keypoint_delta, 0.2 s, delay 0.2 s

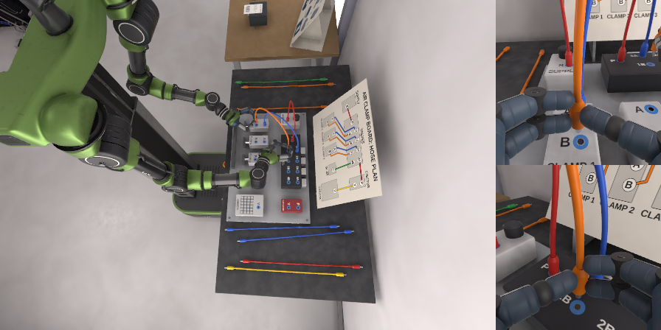R 71 1089 475, 82 26 51, 56 -15 -82, 4, tips 0 -9 127, 12 12 131, -12 12 132. L -80 1093 625, 97 25 -4, -8 12 -99, 4, tips 0 10 127, 12 -12 131, -12 -12 132. Base. Camera 2014, -11 94 33, 99 11 0

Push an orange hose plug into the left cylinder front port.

R501514498500500498496502506t500507496i500493496m500490494 L499514498500499504499500495t500493496i500507496m500509495 B500500500
